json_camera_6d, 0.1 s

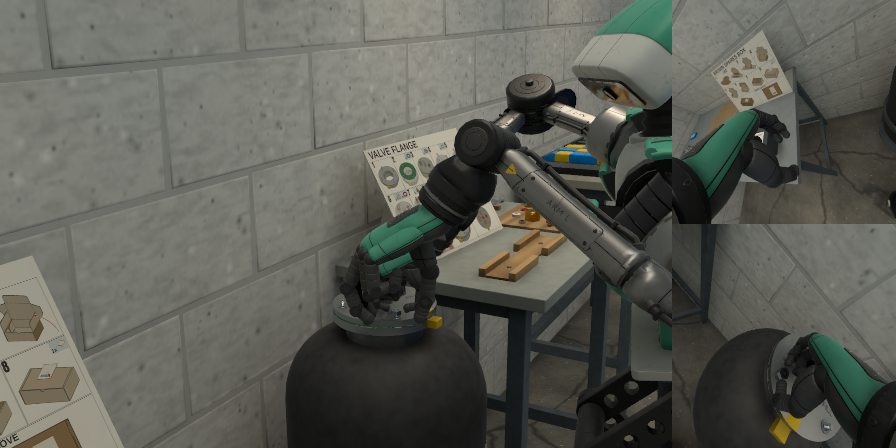R 112 164 1452, 3 97 24, -97 -3 26, 13, tips 17 27 106, 17 67 108, 7 44 74, -10 40 66, -21 39 60. L 68 101 920, 4 96 26, 98 1 -18, 44, tips 15 -17 125, 24 -76 125, 6 -77 125, -10 -40 66, -22 -39 60. Base. Camera 567, -3 -97 -26
{"right": {"position": [0.112, 0.164, 1.452], "rotation": [-0.259, 0.242, -0.935, -0.965, -0.031, 0.259], "gripper": 0.013, "thumb": [0.017, 0.027, 0.106], "index": [0.017, 0.067, 0.108], "middle": [0.007, 0.044, 0.074], "ring": [-0.010, 0.040, 0.066], "little": [-0.021, 0.039, 0.060]}, "left": {"position": [0.068, 0.101, 0.920], "rotation": [0.176, -0.265, 0.948, 0.984, 0.012, -0.179], "gripper": 0.044, "thumb": [0.015, -0.017, 0.125], "index": [0.024, -0.076, 0.125], "middle": [0.006, -0.077, 0.125], "ring": [-0.010, -0.040, 0.066], "little": [-0.022, -0.039, 0.060]}, "base": [0.000, 0.000, 0.000]}

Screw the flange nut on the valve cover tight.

{"right": {"position": [0.111, 0.165, 1.454], "rotation": [-0.009, 0.233, -0.972, -0.999, 0.029, 0.016], "gripper": 0.013, "thumb": [0.017, 0.028, 0.106], "index": [0.017, 0.067, 0.108], "middle": [0.007, 0.044, 0.074], "ring": [-0.010, 0.040, 0.066], "little": [-0.021, 0.039, 0.060]}, "left": {"position": [0.067, 0.101, 0.920], "rotation": [0.176, -0.264, 0.948, 0.984, 0.013, -0.179], "gripper": 0.044, "thumb": [0.015, -0.017, 0.125], "index": [0.024, -0.076, 0.125], "middle": [0.006, -0.077, 0.125], "ring": [-0.010, -0.040, 0.067], "little": [-0.021, -0.040, 0.059]}, "base": [0.000, 0.000, 0.000]}
